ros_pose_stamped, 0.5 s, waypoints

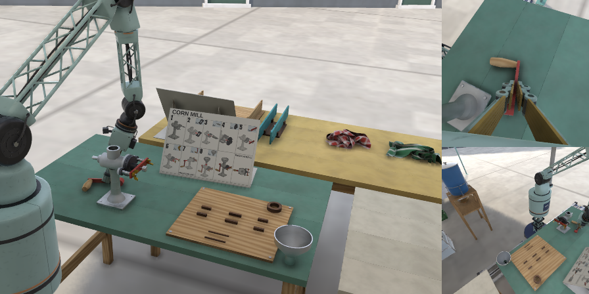R 580 6 20, -19 30 -93, 95 30 -10, 8. Base. Camera -891 -975 1010, 86 28 -43, 33 -94 5
pose: {position: {x: 0.5804, y: 0.0062, z: 0.0200}, orientation: {x: -0.587, y: -0.789, z: -0.063, w: 0.169}}
gripper: {position: 0.0083}
base: {forward: 0.0000, left: 0.0000, turn_left: 0.000}

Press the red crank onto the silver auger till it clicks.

pose: {position: {x: 0.5814, y: 0.0048, z: 0.0328}, orientation: {x: -0.587, y: -0.789, z: -0.064, w: 0.168}}
gripper: {position: 0.0004}
base: {forward: 0.0000, left: -0.0001, turn_left: 0.000}
